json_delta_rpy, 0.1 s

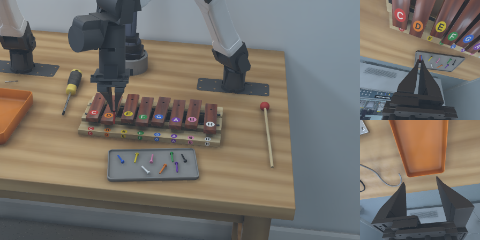R 400 -297 127, 3 -1 -100, -1 100 -1, 75. L 376 33 98, 28 4 -96, -14 99 1, 7. Camera 1522 289 816, -84 -8 -54, -11 99 4

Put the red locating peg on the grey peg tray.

{"left": {"position": {"x": 20.6, "y": 10.2, "z": -1.4}, "rotation": {"roll": 0.1, "pitch": -2.9, "yaw": 1.0}, "grip": 0.08}}
